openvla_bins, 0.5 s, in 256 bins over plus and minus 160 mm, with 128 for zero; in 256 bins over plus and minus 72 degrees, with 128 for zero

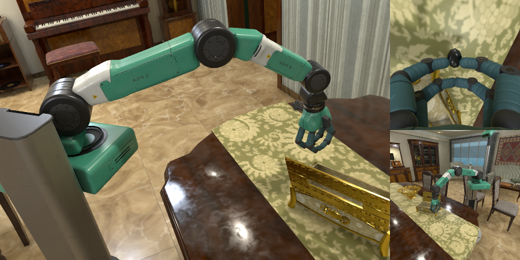R 382 52 1058, 24 79 56, 84 -47 29, 13, tips 18 -15 132, 18 14 130, -18 5 132, -18 -6 132. Camera 766, -14 -83 -54

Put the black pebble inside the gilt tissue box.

128 144 80 140 177 168 1 128 128 128 128 128 128 128 128 128 128 128 128
